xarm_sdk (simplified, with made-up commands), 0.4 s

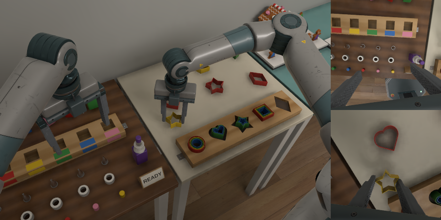R 594 -125 50, 0 0 -100, -74 -67 0, 55. L 594 196 252, 0 0 -100, 0 -100 0, 128. Base. Camera 147 314 865, 47 -42 -78, -65 -76 2
right.set_servo_cartesian([593.9, -125.3, 49.6, -180.0, 0.1, -47.7])
right.set_gripper_position(366)
left.set_servo_cartesian([594.3, 196.0, 252.5, 180.0, 0.2, 0.0])
left.set_gripper_position(850)
base.move(0.0, 0.0, 0.0)

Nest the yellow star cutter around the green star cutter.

right.set_servo_cartesian([525.6, -203.7, 81.8, -179.8, 0.0, -71.7])
right.set_gripper_position(349)
left.set_servo_cartesian([593.5, 195.4, 253.1, 180.0, 0.1, 0.0])
